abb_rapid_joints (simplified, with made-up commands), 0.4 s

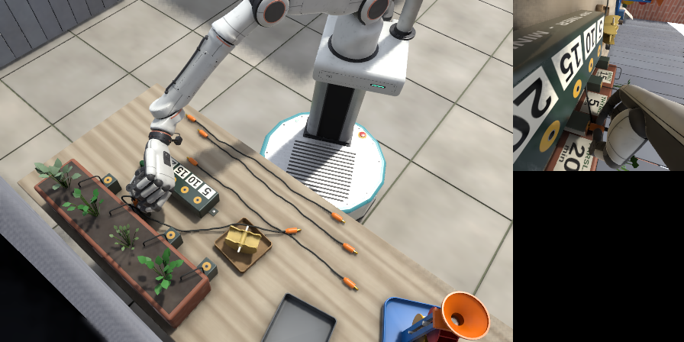R joints 47 70 65 -61 -58 -8, 767 -509 83, 72 -52 -46, 60 80 5, 0, tips 23 49 155, 27 78 157, 10 64 89, -14 62 79, -32 59 72. Torso joints 585. Base. Camera 1199 -40 1086, -53 -13 -83, -26 96 1
MoveAbsJ [47.5,69.6,65.3,-61.4,-57.6,-8.2], v10, fine, tool0;
g_MoveTo 0.2;
Set_thumb [23.4,49.4,154.7];
Set_index [26.8,78.0,156.8];
Set_middle [9.5,63.8,88.5];
Set_ring [-14.5,61.8,79.1];
Set_little [-31.5,59.3,72.1];
Set_torso [584.9];
Set_base [0.0,0.0,0.0];

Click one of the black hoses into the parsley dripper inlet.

MoveAbsJ [47.6,71.4,64.3,-60.9,-58.0,-8.4], v40, fine, tool0;
g_MoveTo 0.0;
Set_thumb [29.0,76.3,139.8];
Set_index [31.2,52.9,138.8];
Set_middle [9.5,63.7,88.5];
Set_ring [-14.6,61.9,78.6];
Set_little [-30.8,59.3,72.5];
Set_base [-0.1,-0.1,0.0];
